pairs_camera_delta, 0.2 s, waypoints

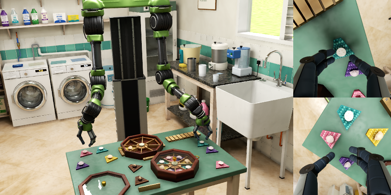R -358 273 1775, 4 94 33, 92 9 -38, 35, tips 0 -27 145, 12 25 147, -12 25 147. L 356 255 1885, 4 94 33, 98 2 -18, 35, tips 0 27 145, 12 -26 146, -12 -26 147. Base. Camera 1747, -4 -94 -33

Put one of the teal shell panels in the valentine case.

R: position x=+0 y=+0 z=+0 grip=+1 thumb thumb_x=+0 thumb_y=+0 thumb_z=+0 index index_x=+0 index_y=+0 index_z=+0 middle middle_x=+0 middle_y=+0 middle_z=+0 | L: position x=-1 y=+14 z=+4 rotation rx=+0.0 ry=-0.5 rz=-0.1 grip=-6 thumb thumb_x=+0 thumb_y=-4 thumb_z=+0 index index_x=+0 index_y=+3 index_z=+0 middle middle_x=+0 middle_y=+4 middle_z=-1 | base forward=+0 left=+0 turn_left=+0.0
